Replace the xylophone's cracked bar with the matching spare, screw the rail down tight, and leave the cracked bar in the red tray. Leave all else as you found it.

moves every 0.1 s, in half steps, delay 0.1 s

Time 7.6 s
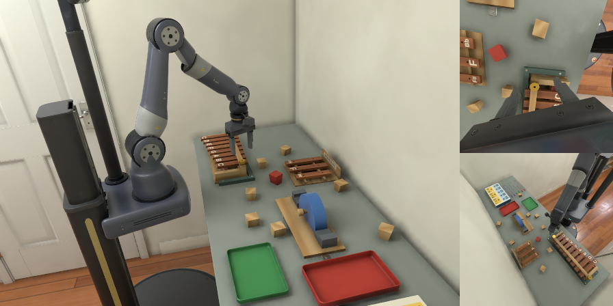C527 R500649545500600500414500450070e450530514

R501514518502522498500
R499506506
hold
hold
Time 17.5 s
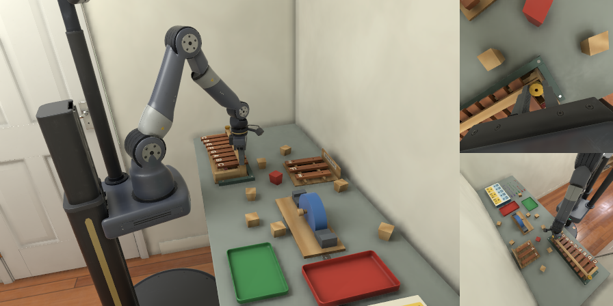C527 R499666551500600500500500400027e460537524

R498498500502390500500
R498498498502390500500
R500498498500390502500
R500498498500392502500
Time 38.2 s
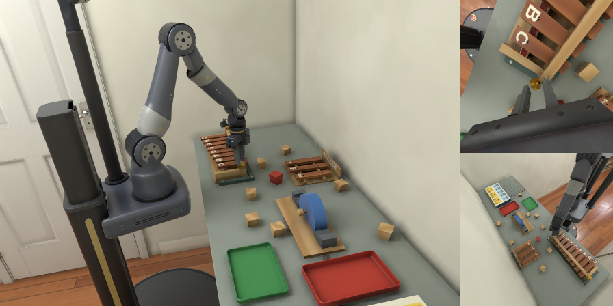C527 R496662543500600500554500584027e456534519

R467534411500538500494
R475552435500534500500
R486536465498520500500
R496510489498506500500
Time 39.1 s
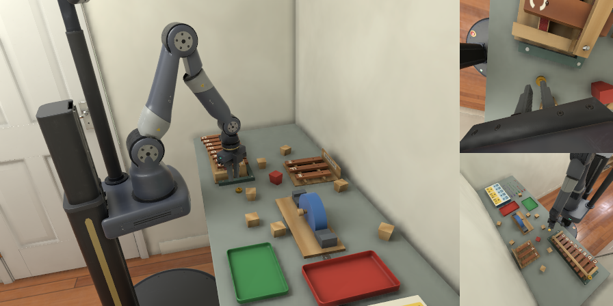C527 R490670526500600500575500566019e459534513

hold
R500498500500500500527
R500486502500512500500
R499468504500528500500
R499452520500536500500
R497446540500536500500
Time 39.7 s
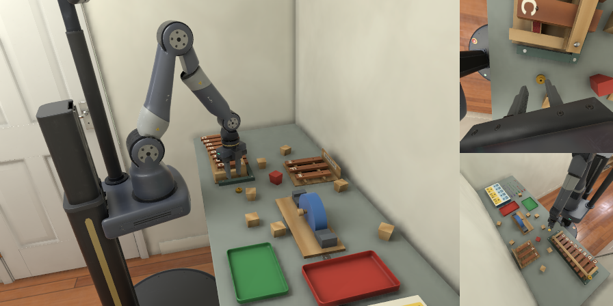C527 R490665527500600500583500555041e455532512

R497458562500536500500
R496476581500538500500
R495490588500538500500
R495496590500536500500
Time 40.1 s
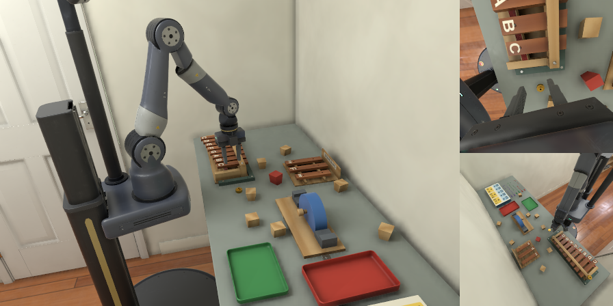C527 R489657543500600500595500530046e448530514

R497500591502538500500
R496500593502538500500
R495500590500538500500
R494500592500538498500
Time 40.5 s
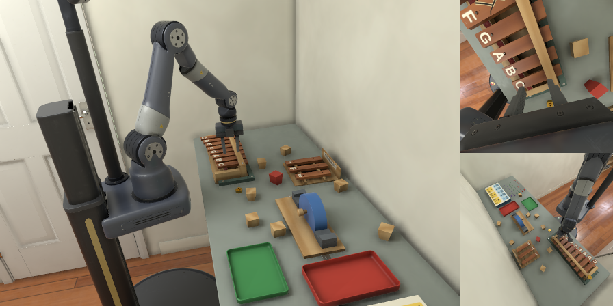C527 R488657563500600500600500502046e449533524

R495500590502540498500
R496498593502540500500
R496498593502538500500
R495500590502538500500
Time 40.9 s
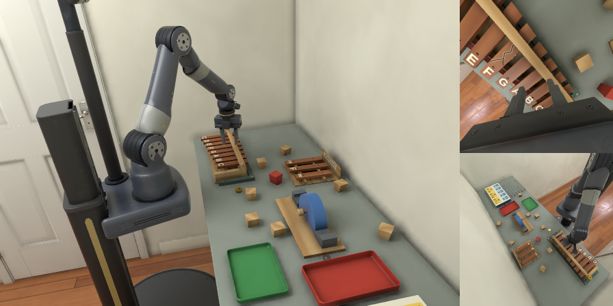C527 R487657584500600500596500473046e450538535

R495500588502538500500
R497498591500538500500
R495498588500538500500
R495500590502538500500
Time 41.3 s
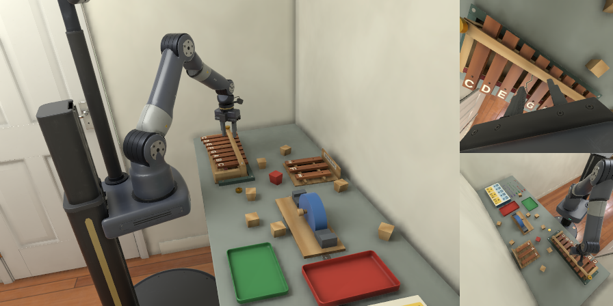C527 R485657604500600500585500447046e451545546

R494498592502538498500
R495498590500538498500
R495498588502538500500
R497500589502536500500
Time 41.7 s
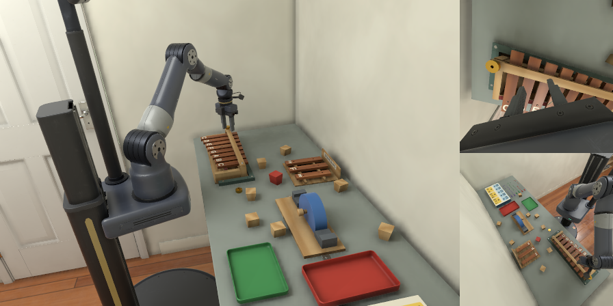C527 R484657625500600499566499425046e451555558

R495500588502538500500
R494502580502536498500
R497504562502536498500
R497510542500536500500
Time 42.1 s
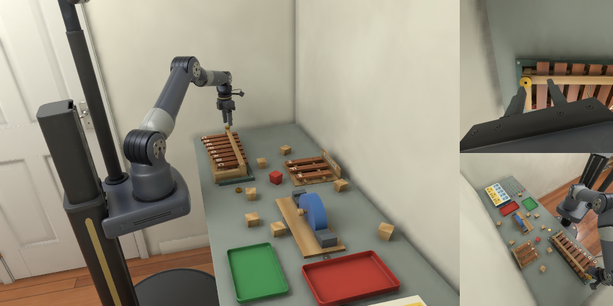C527 R483658643500600500542500409046e451569568

R499508520500524500500
R499506506
hold
R501498496502500500500
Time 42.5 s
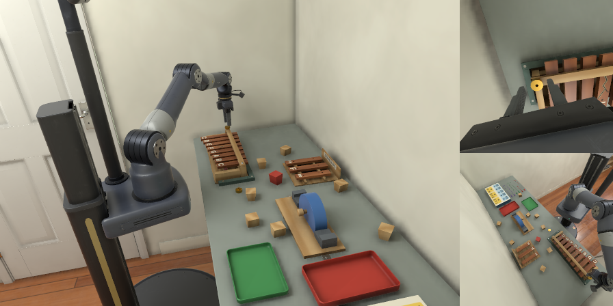C527 R483660647500600500529500404046e452576572

hold
hold
hold
R494508497500484500496
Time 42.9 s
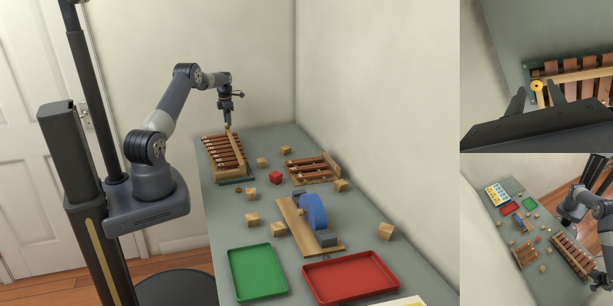C527 R483659647500600500529500404046e452576572

R492518497500472500500
R494522497500480500500
R498520500
R498514500
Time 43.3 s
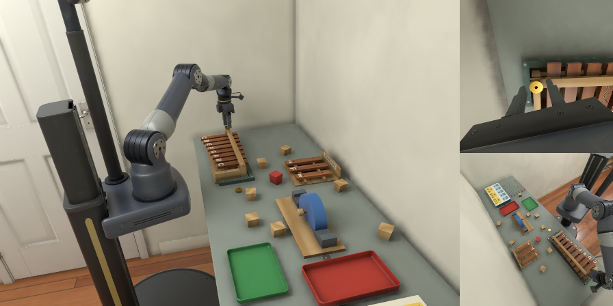C527 R482663647500600500541500409042e452577573

R498508498500500500471
hold
hold
R498498498500498500500
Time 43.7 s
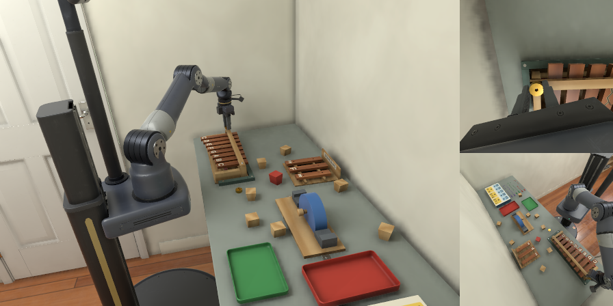C527 R482665647500600500541500409027e452578573

R498498498500494500500
R498498498500486500500
R498498498500478500500
R498498498500460500500
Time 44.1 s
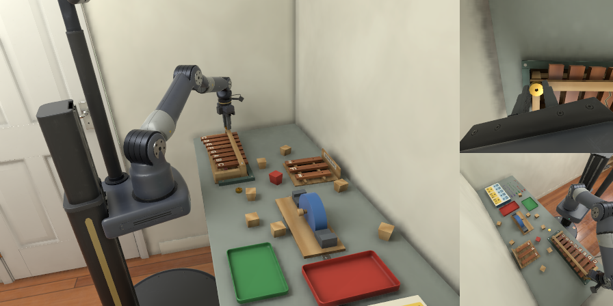C527 R482665647500600500548500412026e452578573

R498498498500440500500
R498498498500416500500
R498498498500398500504
R498498498500392500500
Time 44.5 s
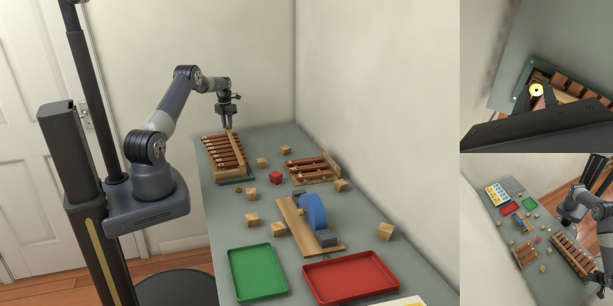C527 R482665647500600500585500447026e452578573

R500498498500392502500
R501498496500394502500
R501498496500392500500
R501498496500390500500
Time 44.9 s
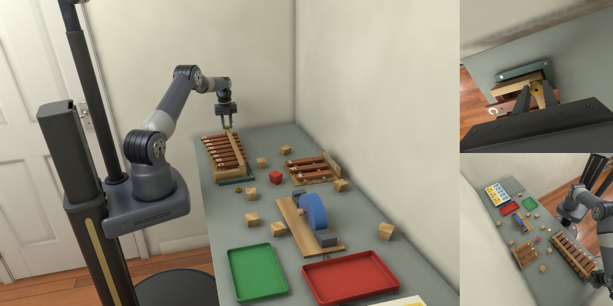C527 R482665647500600500597500526026e452578573

R500498498500392500500
R500498498500392500500
R500498498500394500500
R500498498498390500500
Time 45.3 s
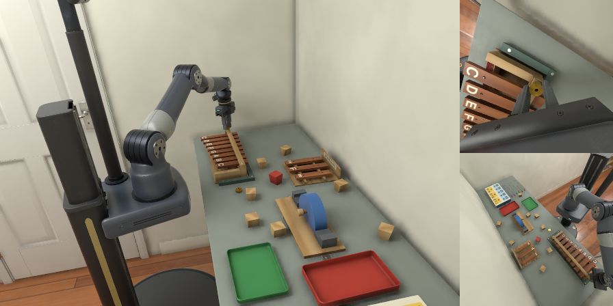C527 R482665647500600501548499588026e452577573

R502498498498390500500
R502498498500390502500
R502498498500392502500
R500498498500392500500
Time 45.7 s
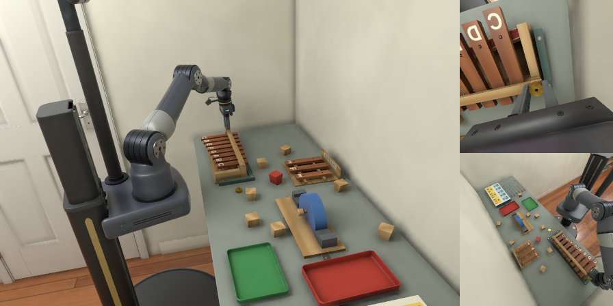C527 R482665647500600500468500595027e452578573

R500498498500400500500
R500498498500440500500
R500498500500476500500
hold
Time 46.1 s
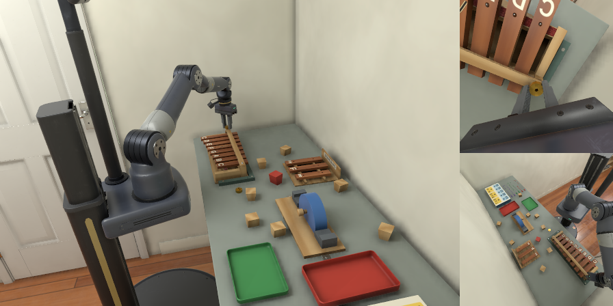C527 R482665647500600500421500562026e452578573

hold
R500498498500500500500
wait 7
R500498498500508500514
R500498498500546498500
R500498500500588498500
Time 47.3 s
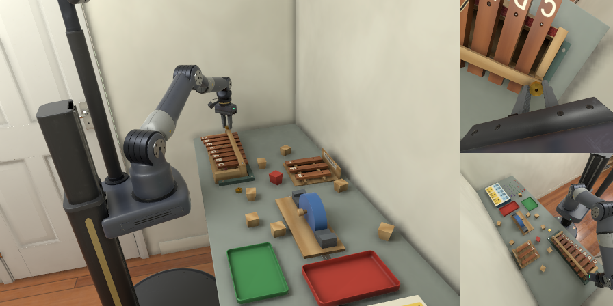C527 R482665647500600500422500563028e452578573

R498498500500606498500
R498498498500608500500
R498498498502610500500
R499498496502610498500
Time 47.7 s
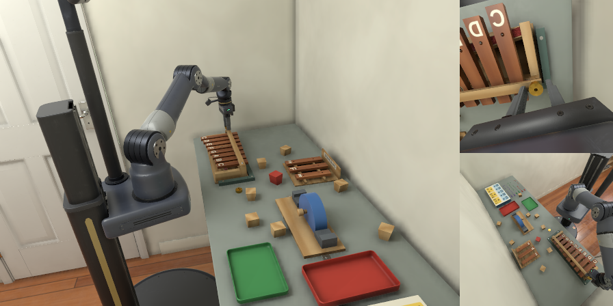C527 R482665647500600500483500599040e452578573

R499498496500610498500
R498498498500608500500
R500498500500608500500
R500498498500610500500
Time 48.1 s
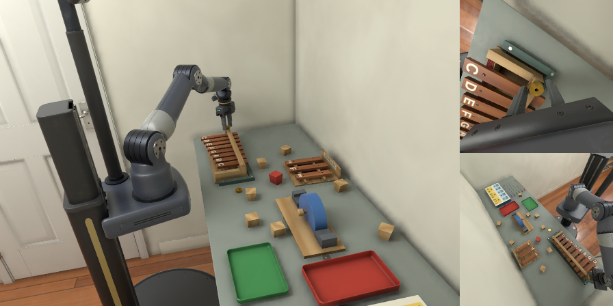C527 R482665647500600500561500579040e452578573

R498498498500610500500
R498498498500610498500
R498498498500610498500
R498498498502608500500
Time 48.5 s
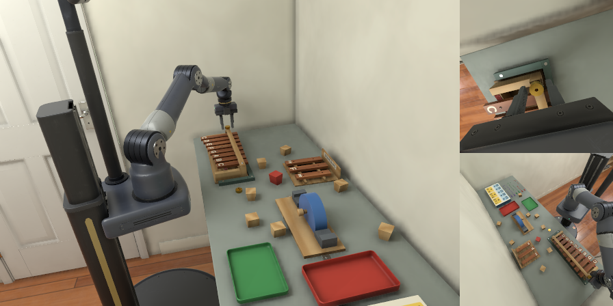C527 R482665647500600500600500509040e452578573

R500498498502608500500
R501498496500610498500
R499498496500610498500
R498498498500608500500
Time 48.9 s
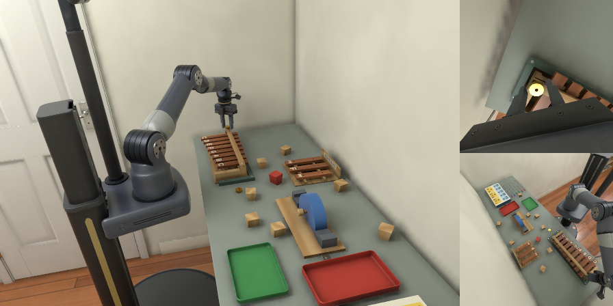C527 R482666647500600500574500433040e452578573

R498498498502610500500
R500498498500608500500
R498496498500610498500
R498498498500610498500
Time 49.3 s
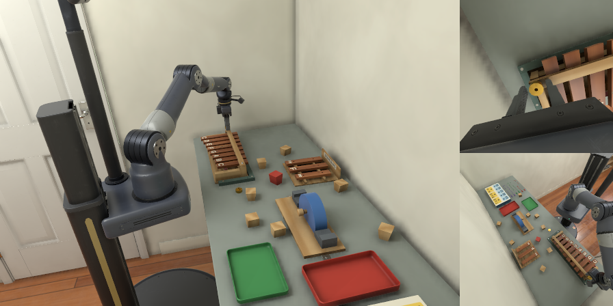C527 R482665647500600500502500400040e452578573

R498498498502608498500
R500498498502610500500
R500498498500610500500
R500498498500608500500
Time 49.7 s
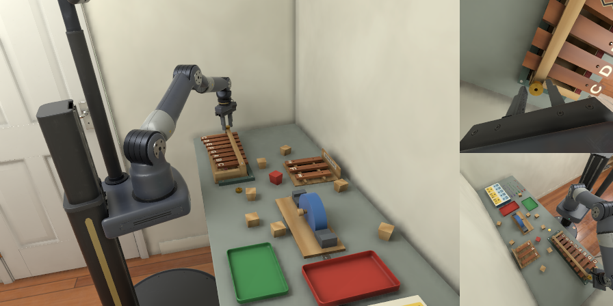C527 R482665647500600500428500431040e452578573

R498498498500608498500
R498498498500602498479
R498498498500564500500
R498498498500514500500
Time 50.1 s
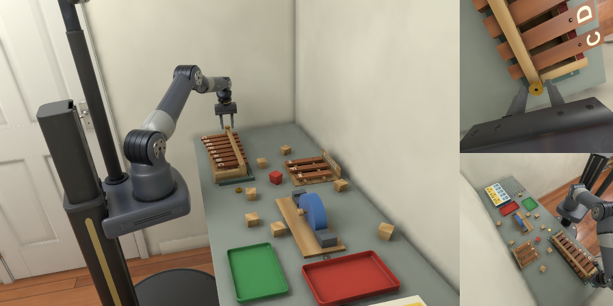C527 R482665647500600500400500504037e452578573

R500498498500456500500
R498498498500412500500
R498498498502396500500
R498498498500392500500
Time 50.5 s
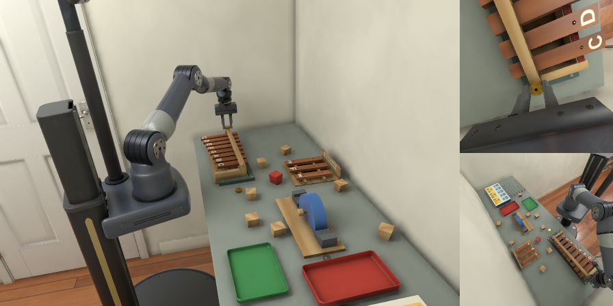C527 R482665647500600500402500479026e452578573

R500498498500392500504
R500498498500392502500
R500498498500392502500
R500498498500392500500
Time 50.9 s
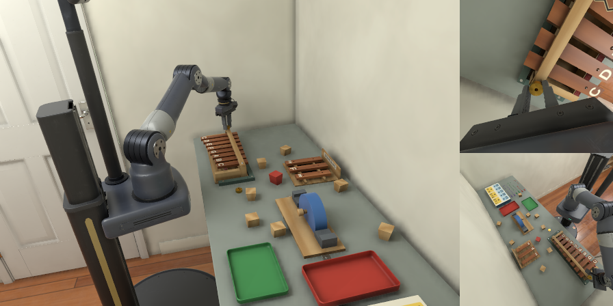C527 R482665647500600500449500414027e452578573

R500498498500390500500
R500498498500390500500
R500498498498390500500
R500498498498392500500
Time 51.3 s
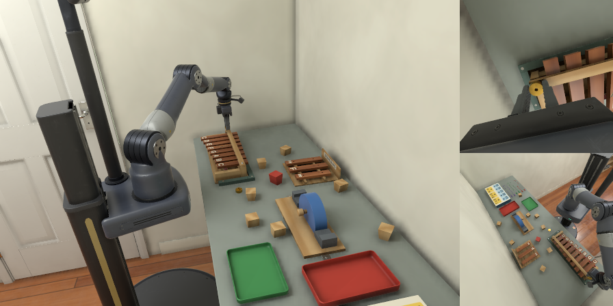C527 R482665647500600501527501404027e452577573

R500498498500392502500
R500498498500390500500
R500498498500390500500
R500498498500390500500
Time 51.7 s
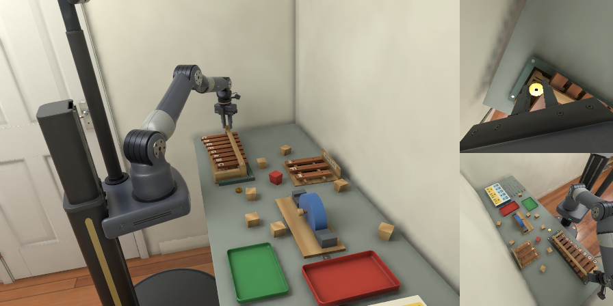C527 R482665647500600500589500454027e452578573

R498498498500390500500
R498498498500390500500
R498498498498392500500
R498498498498392500500
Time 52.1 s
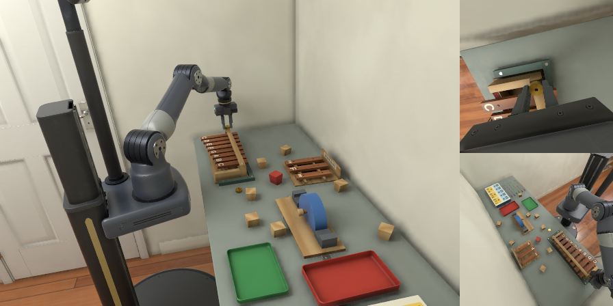C527 R482665647500600501594499535027e452577573

R498498498500392502500
R498498498500392502500
R498498498500390502500
R498498498500392500500
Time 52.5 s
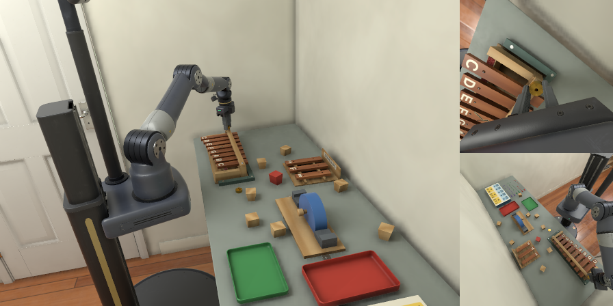C527 R482665647500600501538499592027e452577573

R498498498498392500500
R498498498498390500500
R498498498500392500500
R498498498500400502500
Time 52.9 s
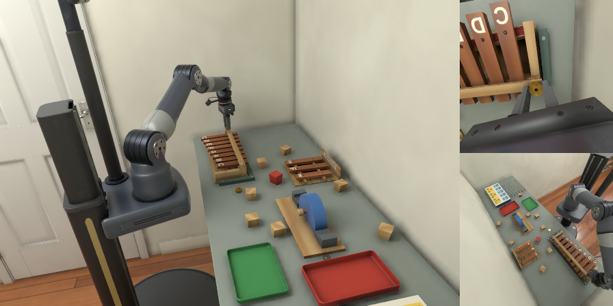C527 R482665647500600500458500591027e452578573

R498498498500436500500
R498498498500476500500
hold
hold
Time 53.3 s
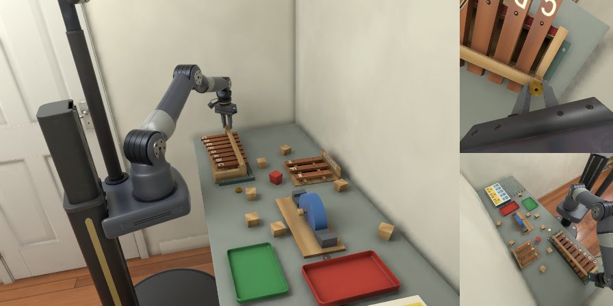C527 R482665647500600500421500561027e452577573

R498498498500546500514
R498498498500592500500
R498498498500610500500
R500498498500612500500
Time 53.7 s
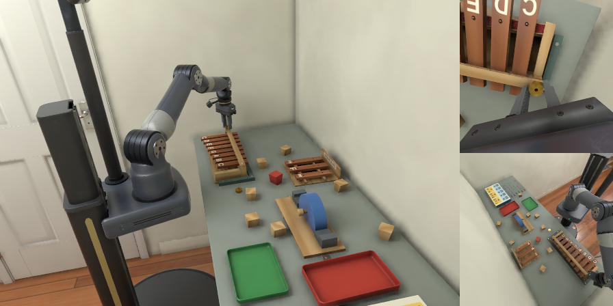C527 R482665647500600500445500583035e452578573

R500498498500608498500
R499498496500608498500
R498496498500608500500
R500496498500608500500
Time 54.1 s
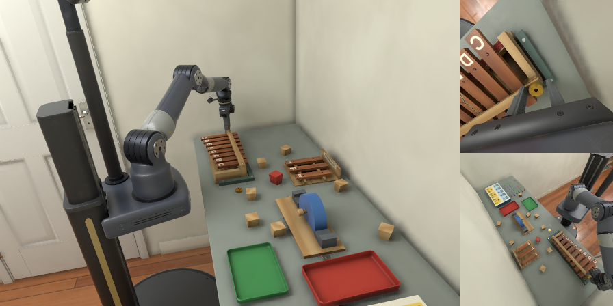C527 R482665647500600500525500597041e452578573

R500498498500608498500
R498498498500608498500
R498498498502610500500
R498498498502608500500
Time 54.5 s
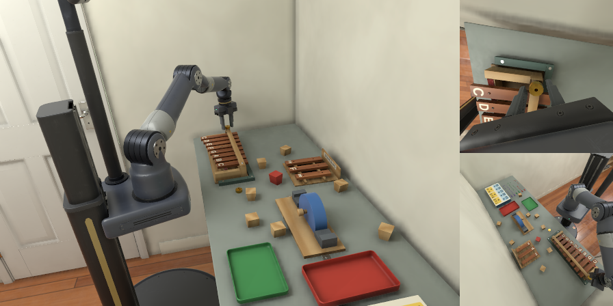C527 R482665647501600500588500548041e452578573

R501498496500610500500
R498498498500608500500
R498498498500610498500
R498498498500612498500
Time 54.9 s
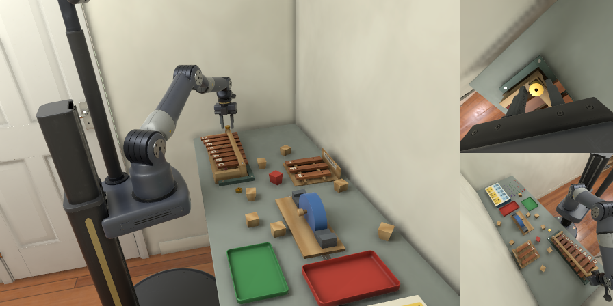C527 R482665647500600500595500469041e452578573

R500498498500610500500
R500498498502610500500
R498498498502610498500
R498496498500610498500
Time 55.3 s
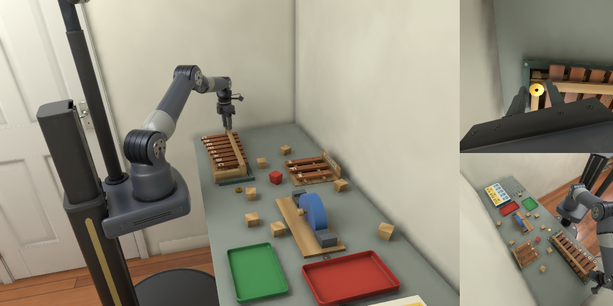C527 R482665647500600500541500409041e452578573

R498498498500610500500
R500498498500610500500
R501498496500610500500
R498498498500608498500
